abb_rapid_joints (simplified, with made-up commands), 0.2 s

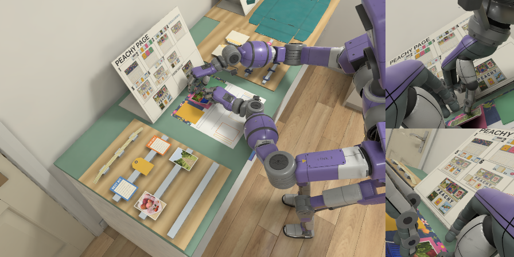R joints 79 40 -41 77 69 -37 -3, 702 -187 23, 32 34 -89, 86 30 42, 8, tips 16 30 124, 15 63 126, 6 44 75, -10 40 66. L joints 99 11 -96 88 -20 -55 103, 628 -151 31, 63 -34 -70, -67 22 -71, 19, tips 15 -27 124, 23 -61 126, 6 -61 126, -10 -41 66. Torso joints 363. Base. Camera 581 651 947, 8 -56 -82, -99 -15 0
T_ROB_R: MoveAbsJ [79.0,39.6,-41.3,76.9,68.9,-37.0,-2.7], v10, fine, tool0;
T_ROB_R: g_MoveTo 8.1;
T_ROB_R: Set_thumb [15.9,30.4,124.1];
T_ROB_R: Set_index [15.1,63.3,125.7];
T_ROB_R: Set_middle [6.2,43.7,74.8];
T_ROB_R: Set_ring [-9.9,40.4,65.9];
T_ROB_L: MoveAbsJ [99.0,10.9,-96.1,87.5,-19.7,-55.1,103.1], v10, fine, tool0;
T_ROB_L: g_MoveTo 19.5;
T_ROB_L: Set_thumb [15.4,-26.8,124.2];
T_ROB_L: Set_index [23.4,-61.3,125.7];
T_ROB_L: Set_middle [6.0,-61.3,125.5];
T_ROB_L: Set_ring [-10.0,-40.5,65.8];
Set_torso [363.4];
Set_base [0.0,0.0,0.0];

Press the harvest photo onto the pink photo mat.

T_ROB_R: MoveAbsJ [78.8,39.5,-41.4,76.6,69.0,-36.9,-3.1], v20, fine, tool0;
T_ROB_R: g_MoveTo 15.0;
T_ROB_R: Set_thumb [13.3,23.6,124.4];
T_ROB_R: Set_index [14.7,64.0,125.7];
T_ROB_R: Set_middle [6.1,43.5,74.7];
T_ROB_R: Set_ring [-9.9,40.4,66.0];
T_ROB_L: MoveAbsJ [98.8,12.8,-95.8,92.2,-19.2,-57.7,101.7], v100, fine, tool0;
T_ROB_L: g_MoveTo 17.0;
T_ROB_L: Set_thumb [15.4,-29.8,123.2];
T_ROB_L: Set_index [23.4,-61.3,124.7];
T_ROB_L: Set_middle [6.0,-61.3,124.5];
T_ROB_L: Set_ring [-10.0,-40.7,65.4];
Set_base [0.0,-0.1,0.0];
